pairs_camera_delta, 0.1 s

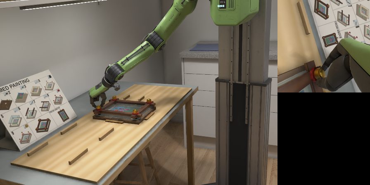R -212 68 1720, 1 76 65, -99 11 -11, 8, tips 14 30 124, 15 62 125, 7 44 67, -10 41 59. Base. Camera 648, -7 -95 -30

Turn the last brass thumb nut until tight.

position x=-1 y=-1 z=-1 rotation rx=-4.2 ry=+23.6 rz=+7.9 grip=-8 thumb thumb_x=+3 thumb_y=+16 thumb_z=-5 index index_x=+3 index_y=-16 index_z=-6 middle middle_x=+0 middle_y=+0 middle_z=-3 ring ring_x=+0 ring_y=+1 ring_z=-2 | base forward=+0 left=+0 turn_left=+0.0
